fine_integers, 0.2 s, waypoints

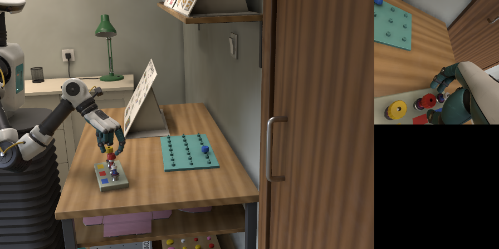R 503 -393 100, 0 0 -100, 91 -42 0, 37, tips 10 21 124, 25 72 125, 7 73 125, -9 40 59, -22 41 54. Base. Camera 730 -1702 594, 2 95 -30, 100 -3 -3
50316,-39314,9995,26421,16972,14,3690,1036,2093,12379,2505,7229,12530,655,7335,12516,-949,4028,5896,-2198,4053,5359,0,0,0

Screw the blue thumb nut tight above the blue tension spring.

51260,-41341,10995,26293,17221,-10,3860,1427,2018,12460,2420,7349,12537,657,7403,12563,-1031,3999,6218,-2198,4053,5659,-3,33,-5
